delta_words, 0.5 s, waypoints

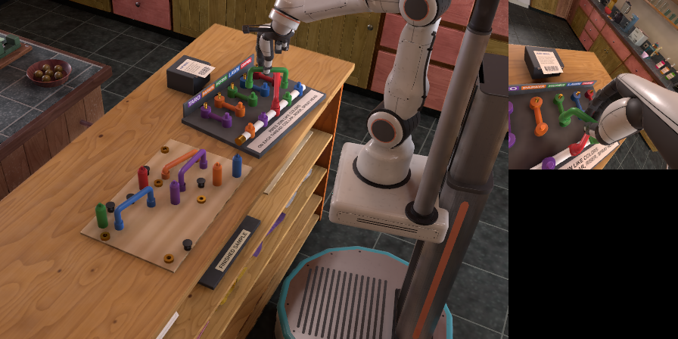R 85 1057 1726, -1 100 1, -15 -1 99, 10, tips 21 50 176, 33 81 178, 9 81 178, -14 61 80, -31 60 72. Base. Camera 1234, 3 65 76, 100 -5 0

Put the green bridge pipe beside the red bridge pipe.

R right 13 down 36 away 25 tipaway 1 cw 3 tipright 1 close 10t503530488i497485494m499484493r500500500l501500500 B500500500
